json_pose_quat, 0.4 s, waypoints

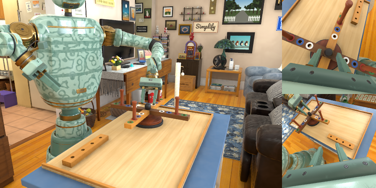R 397 -241 1033, 34 58 -74, 87 -50 0, 42. L 467 188 896, 28 -50 -82, -87 -50 0, 50. Base. Camera 1180 -584 1230, -68 68 -27, 71 71 1
{"right": {"position": [0.397, -0.241, 1.033], "rotation": [0.179, -0.808, -0.466, -0.313], "gripper": 0.042}, "left": {"position": [0.467, 0.188, 0.896], "rotation": [0.152, 0.826, -0.477, 0.259], "gripper": 0.050}, "base": [0.000, 0.000, 0.000]}

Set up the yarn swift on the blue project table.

{"right": {"position": [0.397, -0.241, 1.032]}, "left": {"position": [0.445, 0.223, 0.976], "rotation": [0.155, 0.826, -0.476, 0.260]}}
